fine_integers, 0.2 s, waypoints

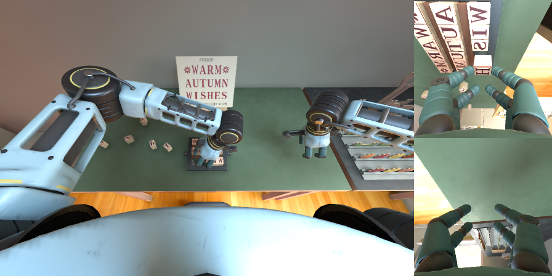R 342 -382 118, -4 -39 -92, 99 -12 1, 39, tips 18 -27 131, 19 27 131, -19 28 131, -19 -27 131. L 318 25 87, 0 39 -92, -100 0 0, 25, tips 18 20 131, 19 -21 131, -19 -12 129, -19 12 128. Base. Head 0 60. Camera 120 -2 583, 50 0 -87, 0 -100 0
34199,-38187,11833,21295,18825,-4232,3863,1837,-2740,13078,1857,2742,13131,-1857,2765,13131,-1857,-2740,13083,31769,2492,8667,-20006,20020,4112,2532,1843,2016,13088,1857,-2136,13091,-1857,-1224,12893,-1857,1154,12839,0,0,0,-9,10498

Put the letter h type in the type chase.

34198,-38186,11822,21295,18824,-4227,3936,1837,-2746,13074,1857,2826,13127,-1857,2740,13141,-1857,-2718,13069,31926,2598,7628,-19977,19941,3990,1061,1843,1449,12933,1857,-1205,12893,-1857,-1201,12897,-1857,1203,12832,5,-1,0,10,10492
